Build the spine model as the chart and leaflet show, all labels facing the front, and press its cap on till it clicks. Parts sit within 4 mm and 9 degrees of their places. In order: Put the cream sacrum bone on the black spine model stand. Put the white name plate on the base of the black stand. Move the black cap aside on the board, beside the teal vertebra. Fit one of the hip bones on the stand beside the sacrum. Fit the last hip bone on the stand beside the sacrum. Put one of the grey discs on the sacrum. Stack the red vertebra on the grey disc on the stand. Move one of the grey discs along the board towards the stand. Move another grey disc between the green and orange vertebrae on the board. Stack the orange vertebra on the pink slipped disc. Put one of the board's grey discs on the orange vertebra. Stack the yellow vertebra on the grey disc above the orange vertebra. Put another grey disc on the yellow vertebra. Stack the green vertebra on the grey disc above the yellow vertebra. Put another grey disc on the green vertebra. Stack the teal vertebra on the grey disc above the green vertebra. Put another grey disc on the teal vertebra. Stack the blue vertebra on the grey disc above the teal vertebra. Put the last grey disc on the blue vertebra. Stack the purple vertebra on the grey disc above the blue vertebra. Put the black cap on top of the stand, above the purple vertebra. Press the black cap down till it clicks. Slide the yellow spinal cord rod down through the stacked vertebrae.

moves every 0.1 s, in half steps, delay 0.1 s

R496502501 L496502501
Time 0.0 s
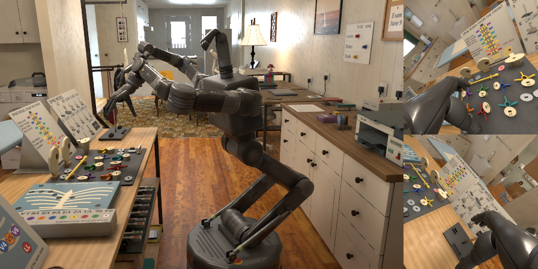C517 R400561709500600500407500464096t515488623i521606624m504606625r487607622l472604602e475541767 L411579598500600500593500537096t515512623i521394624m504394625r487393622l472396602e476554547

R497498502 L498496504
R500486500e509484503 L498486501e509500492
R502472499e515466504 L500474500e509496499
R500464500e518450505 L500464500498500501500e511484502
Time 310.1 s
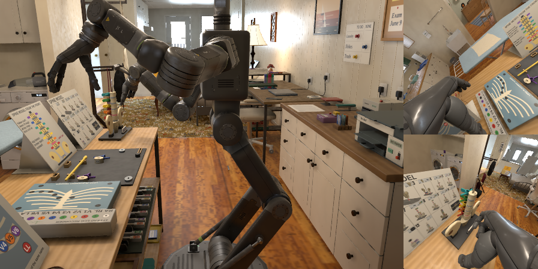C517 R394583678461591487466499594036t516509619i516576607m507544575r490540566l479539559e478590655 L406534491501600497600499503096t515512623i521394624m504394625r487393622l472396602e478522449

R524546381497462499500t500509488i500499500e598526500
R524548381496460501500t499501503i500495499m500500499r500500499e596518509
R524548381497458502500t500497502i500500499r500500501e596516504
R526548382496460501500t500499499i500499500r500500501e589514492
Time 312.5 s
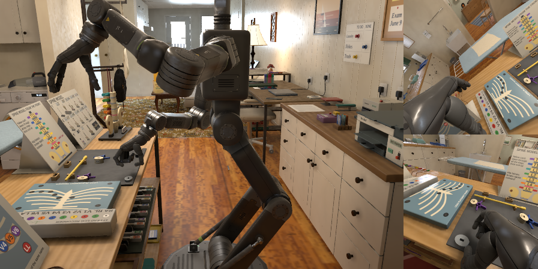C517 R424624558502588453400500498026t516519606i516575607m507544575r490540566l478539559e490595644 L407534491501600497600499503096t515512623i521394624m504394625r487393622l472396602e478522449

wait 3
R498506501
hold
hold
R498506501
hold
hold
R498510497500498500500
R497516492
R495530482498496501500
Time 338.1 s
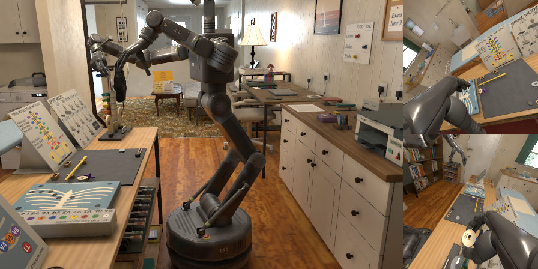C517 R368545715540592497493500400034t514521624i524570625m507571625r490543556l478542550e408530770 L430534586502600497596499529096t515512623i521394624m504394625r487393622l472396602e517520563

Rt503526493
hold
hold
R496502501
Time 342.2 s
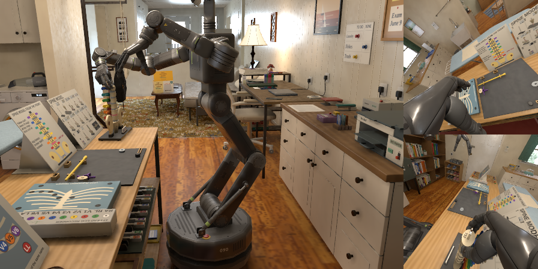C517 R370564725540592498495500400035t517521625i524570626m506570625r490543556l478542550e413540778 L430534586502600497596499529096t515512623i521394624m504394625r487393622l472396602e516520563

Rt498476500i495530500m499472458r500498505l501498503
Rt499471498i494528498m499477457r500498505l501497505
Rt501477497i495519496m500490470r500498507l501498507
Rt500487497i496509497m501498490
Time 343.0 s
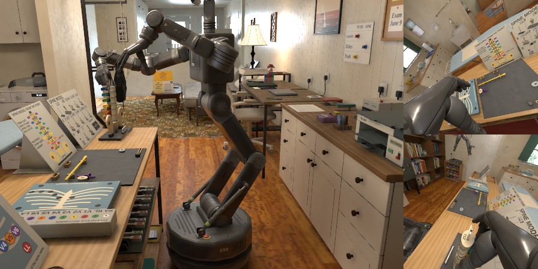C517 R370564725540592498495500400071t515488623i516604624m506544575r490540566l479539559e413540778 L430534586502600497596499529096t515512623i521394624m504394625r487393622l472396602e517520563

hold
hold
hold
R496494498
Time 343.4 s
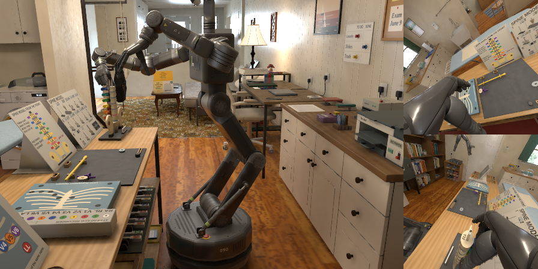C517 R370564725540592498495500400071t515488623i515604624m506544575r490540566l478539559e413540778 L430534586502600497596499529096t515512623i521394624m504394625r487393622l472396602e517520563

R495482496
R488454496
R483430493t500502501i500497501
R480426478500506500500t500508501i500492501
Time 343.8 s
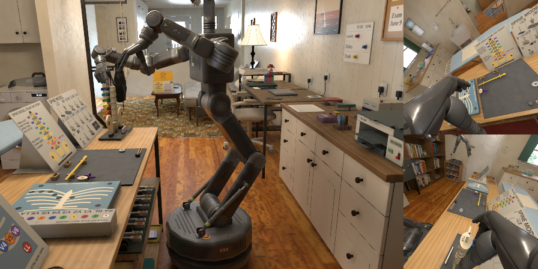C517 R368555724539592498495500400071t515488623i515603625m506544575r490540566l478539560e411535776 L430534586502600497596499529096t515512623i521394624m504394625r487393622l472396602e517520563

R478436454502514499500t500512501i500488501e493466500
R488460416502524499500t500514501i500490500
R502484387499532498500
R515520375499540498500i499494490
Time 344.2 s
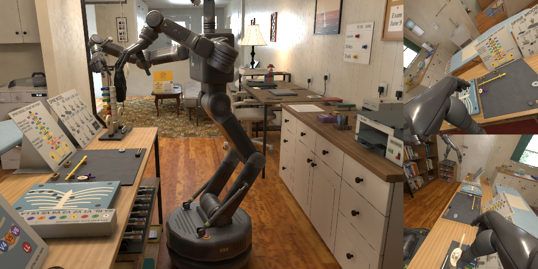C517 R367545709539592492479501402048t515504626i516590626m506544575r490540566l478539560e409531769 L430534586502600497596499529096t515512623i521394624m504394625r487393622l472396602e517520563

R523548379499544498500t500500497i500490484
R530578392498546497500t500504493i501490483
R533596407498548497500t500510486i501492490
R536610419496550498500t501511484i501497496
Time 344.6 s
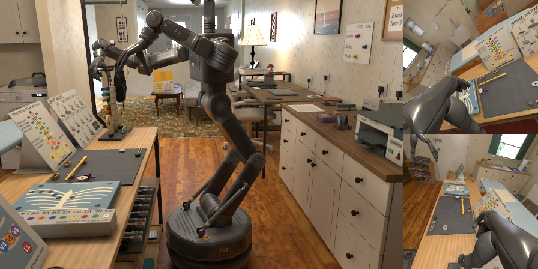C517 R373559685536591479448501414037t516509619i516577608m506544575r490540566l478539560e412544768 L430534586502600497596499529096t515512623i521394624m504394625r487393622l472396602e516520563

R537614428496550498500t500509487i500498499e543572538
R541620433497552499500t499502499i500496499m500500499
R542622434497550499500t500499499i500499500
R542622434496548498500t500502499i500499500
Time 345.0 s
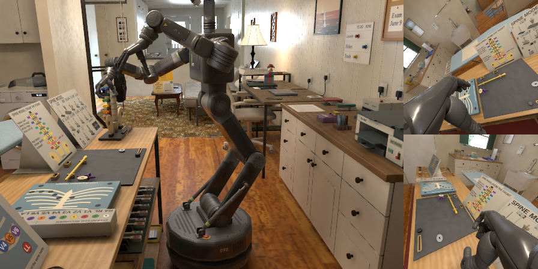C517 R382583671527590466421500439028t515516610i516574607m506544574r490540566l478539560e420559768 L430534587502600497596499529096t515512623i521394624m504394625r487393622l472396602e516520563

R540622435497548499500t501508496i501496499m500500499r500500499l501500499
R540622435497548499500t500500498i500501500m500500501r500500501l501500500
R539620437497546499500t501500499m500500501
R535612442500540500500t500498500r500500501
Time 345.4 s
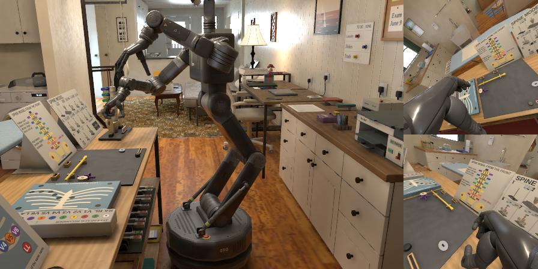C517 R389605659516589457406500465024t516520606i517573607m506544574r490540566l479539559e433576756 L430534586502600497596499529096t515512623i521394624m504394625r487393622l472396602e516520563

R531596449500532500500
R521574461500524500500
R513552474500516500500
R504530485501508502500
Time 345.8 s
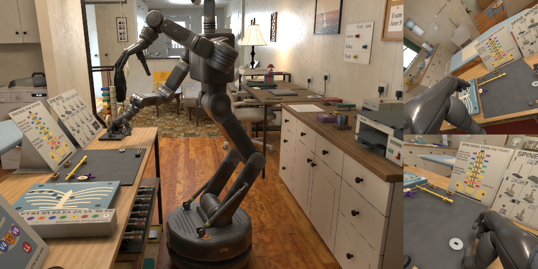C517 R395622649507588454401500485026t516519606i516575607m506544574r490540566l479539560e444584746 L430534586502600497596499529096t515512623i521394624m504394625r487393622l472396602e516520563

R500518493501504502500e509508516
R499510496
hold
hold
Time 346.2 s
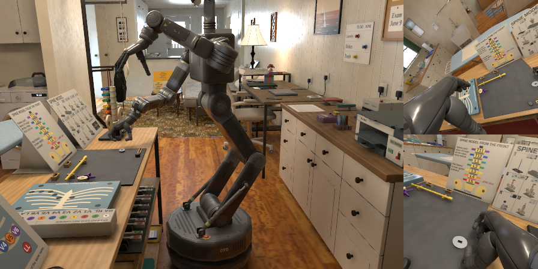C517 R396625648505588454401500488026t516519606i516575607m506544574r490540566l479539560e444584745 L430534587502600497596499529096t515512623i521394624m504394625r487393622l472396602e516521563

hold
hold
hold
R499506496
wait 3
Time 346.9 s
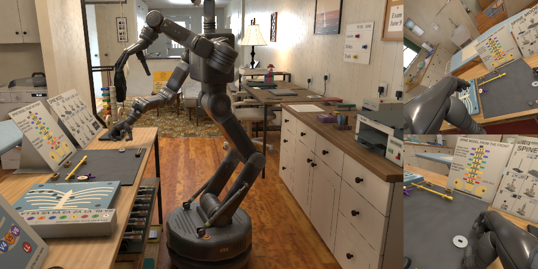C517 R396625648505588454401500488026t516519606i516575607m506544574r490540566l479539560e444584745 L430534586502600497596499529096t515512623i521394624m504394625r487393622l472396602e516521563

R498508494
R499514488
R503528476499498498500
R505542465499496498500
R504546468500496500500
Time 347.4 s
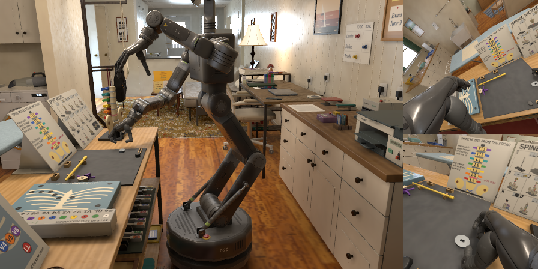C517 R397628645506588453401500487026t516519606i516575607m506544574r490540566l479539560e445584741 L430534586502600497596499529096t515512623i521394624m504394625r487393622l472396602e516521563

R503542476t500502500i500497500
R500530486t501504500i501495500
R498518494t501504500
Ri501495500
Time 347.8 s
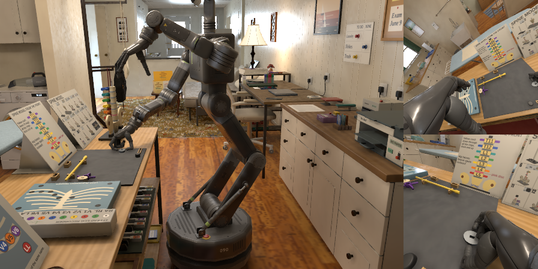C517 R398635641507588453401500485022t517521606i517571607m506544574r490540566l479539560e447585737 L430534586502600497596499529096t515512623i521394624m504394625r487393622l472396602e516521563

Ri500495500
Rt500502500
Rt500503500i500496500
Rt500501500i500500501
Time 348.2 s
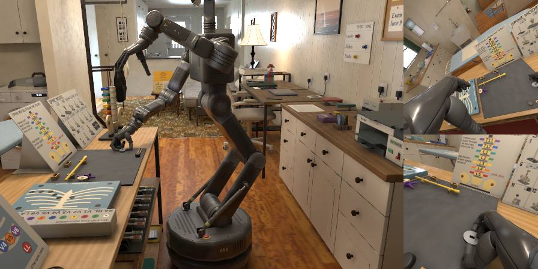C517 R398635641507588453401500486016t517524606i517566608m506544574r490540566l479539560e447585737 L430534586502600497596499529096t515512623i521394624m504394625r487393622l472396602e516521563

Ri500498499m500500499r500500499
Rt500503499i501496498m500500497r500500497l500500498
R498498497t500505498i501494497
R497486499m500500497r500500497l501500497
R492462513t500506498i501493498m500500497r500500497
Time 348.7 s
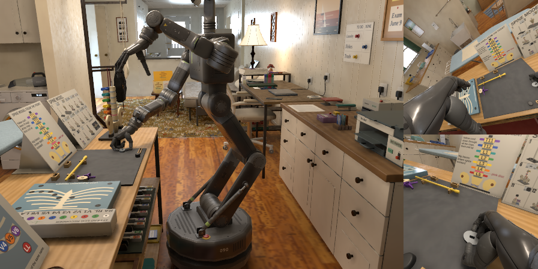C517 R398634641507588453401500486015t517525606i517566607m506544572r490540564l479539558e447585738 L430534586502600497596499529096t515512623i521394624m504394625r487393622l472396602e516521563

R487438526500502500500m500500497r500500497l501501497e484498557
R479414544500504500500m500500497r500500497
R476400556500504500500m500500497r500500497l500500498
R474394564502504499500m500500497l500500498
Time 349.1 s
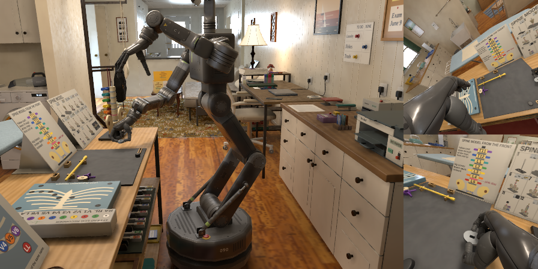C517 R395619649505588453401500488014t517526606i517566608m506544568r490540561l479540555e442583748 L430534586502600497596499529096t515512623i521394624m504394625r487393622l472396602e516520563

R472394565502506499500m500500497r500501497l500500498e471480574
R472394565502506499500e469474570
R472394565502506499500m500501497r500501498l500501498e468470566
R474394564499506498500
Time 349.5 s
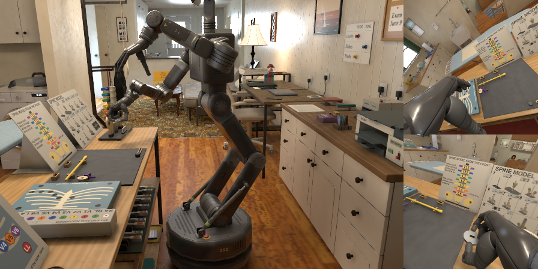C517 R390596664503588453400500492014t517526606i517567608m506544565r490541558l479540552e434577758 L430534586502600497596499529096t515512623i521394624m504394625r487393622l472396602e516521563

R472394565499506498500
R471392567502506499500r500501499l500501499
R472394568502506499500
R469402575502506499500e473454563
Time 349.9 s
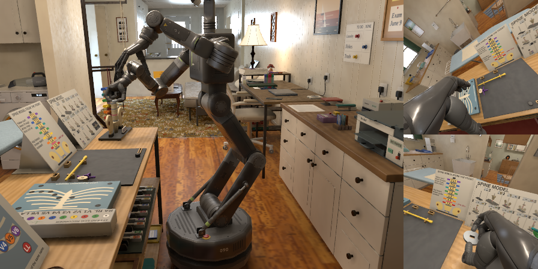C517 R384570680501588453400500498015t517526606i517567608m506545563r490542556l478541551e427569765 L430534586502600497596499529096t515512623i521394624m504394625r487393622l472396602e516521563

R465410583502506499500r499502499e480452573
R460422593500506500500e494456582
R460438603500506500500
R458464612502506499500
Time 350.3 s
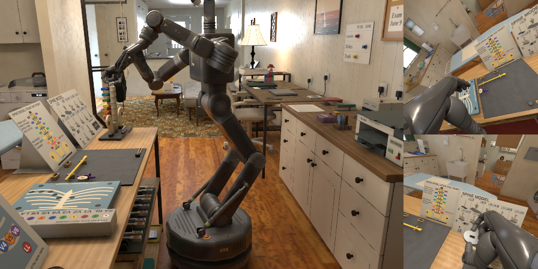C517 R376553701499588453400500502015t517526606i517567608m506545563r490543556l478542550e423560777 L430534586502600497596499529096t515512623i521394624m504394625r487393622l472396602e516520563

R455484614502506499500
R457498603
R463502587500504500500
R473504563
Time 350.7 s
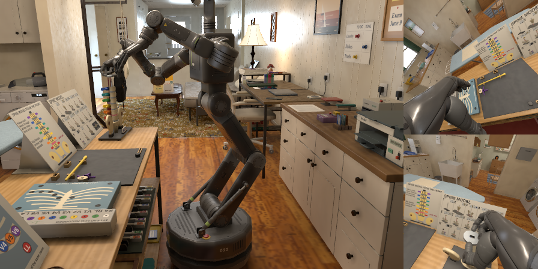C517 R369550721498589454400500505015t517526606i517567608m506545563r490543556l478542550e429556792 L430534587502600497596499529096t515512623i521394624m504394625r487393622l472396602e516520563

R481504540500502500500
R488504521
R491504508
hold
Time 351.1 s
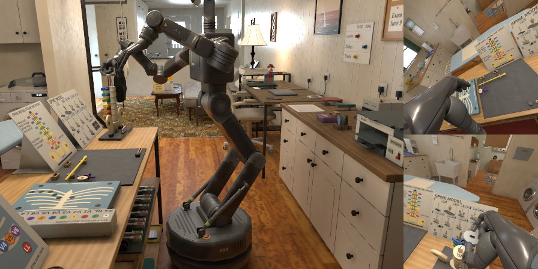C517 R366551730497588453400500506015t517526606i517567608m506545563r490543556l478542550e431555796 L430534586502600497596499529096t515512623i521394624m504394625r487393622l472396602e517520563

hold
hold
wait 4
R502504489
R509506482500502500500
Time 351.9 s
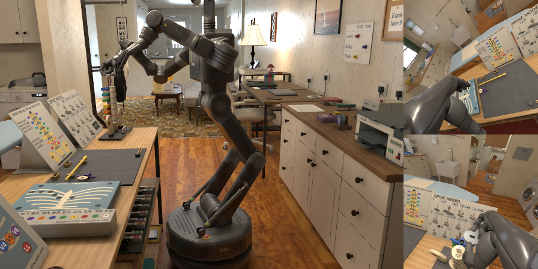C517 R366551730497588453400500506015t517526606i517567608m506545563r490543556l478542550e431555796 L430534586502600497596499529096t515512623i521394624m504394625r487393622l472396602e516520563

R517510471498502501500
R520512466499502503500
R517510471
R506506484500502500500
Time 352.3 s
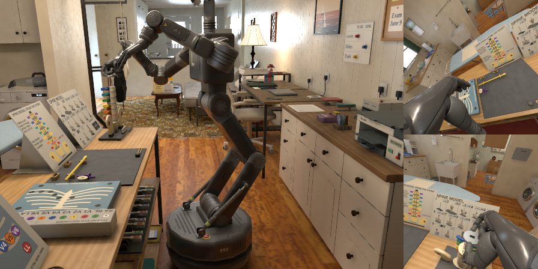C517 R370552724495588453400498508015t517526606i517567608m506545563r490543556l478542550e431558794 L430534586502600497596499529096t515512623i521394624m504394625r487393622l472396602e516520563

R499510491
R497516495
R498524497
R498528497
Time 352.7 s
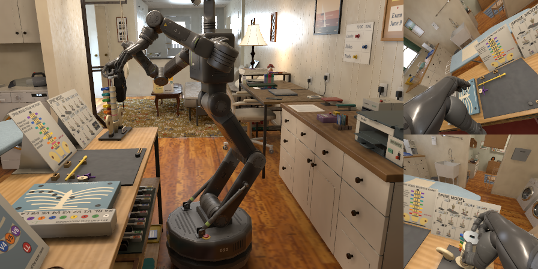C517 R370554724495588453400499508015t517526606i517567608m506545563r490543556l478542550e432559794 L430534586502600497596499529096t515512623i521394624m504394625r487393622l472396602e516520563

R498524497
R496516498
hold
hold
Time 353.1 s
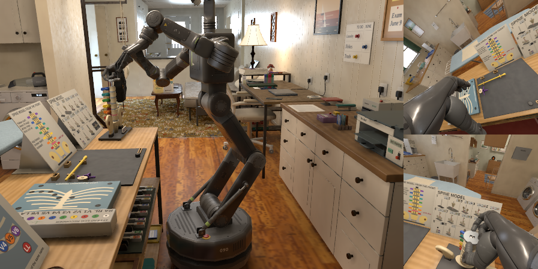C517 R370558724495588453400498508015t517526606i517566608m506545563r490543556l478542550e434560794 L430534586502600497596499529096t515512623i521394624m504394625r487393622l472396602e516520563

hold
R498510497
R498518497
R497530495
R497536495
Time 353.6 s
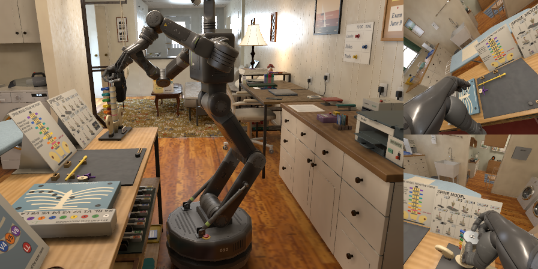C517 R370560724495588453400498508015t517526606i517566608m506545563r490543556l478542550e435562795 L430534586502600497596499529096t515512623i521394624m504394625r487393622l472396602e516520563

R498530497t500504499i501492496
R498516497
hold
R497504495
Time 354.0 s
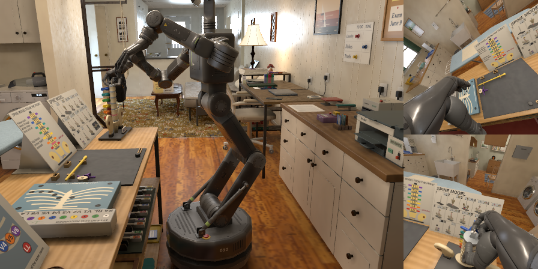C517 R370565724495588453400498508015t517526607i517566608m506545563r490543556l478542550e437563795 L430534586502600497596499529096t515512623i521394624m504394625r487393622l472396602e516520563

hold
hold
Rt500502499i500496498
Rt500501500i500499500
R497502495t500499500i500501500
